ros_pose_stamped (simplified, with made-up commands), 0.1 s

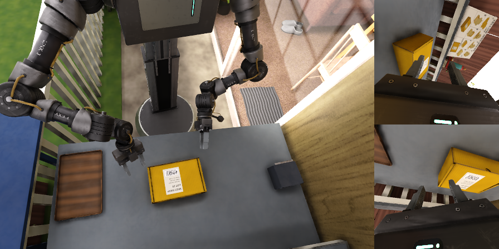R 539 -258 162, 54 5 -84, -36 92 -17, 60. L 523 52 161, 91 -28 -31, 31 -3 95, 60. Base. Camera 742 -162 1023, -36 18 -91, 28 96 8
right_pose: {position: {x: 0.5389, y: -0.2580, z: 0.1624}, orientation: {x: -0.199, y: 0.938, z: -0.032, w: 0.281}}
right_gripper: {position: 0.0596}
left_pose: {position: {x: 0.5232, y: 0.0523, z: 0.1613}, orientation: {x: 0.635, y: 0.502, z: 0.335, w: 0.483}}
left_gripper: {position: 0.0595}
base: {forward: 0.0000, left: 0.0000, turn_left: 0.000}

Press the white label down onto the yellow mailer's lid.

finished: true
